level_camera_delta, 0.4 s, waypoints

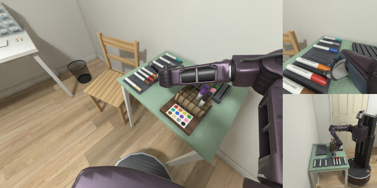R 88 392 425, -40 81 43, 73 0 69, 4, tips 13 28 105, 13 52 105, 6 37 56, -8 34 50, -18 33 46. Base. Camera 410, 0 79 61, 100 0 0

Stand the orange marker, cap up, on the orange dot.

R515434480489491478496t500507498i502493498m500500498r499501499l500501499 B500500500
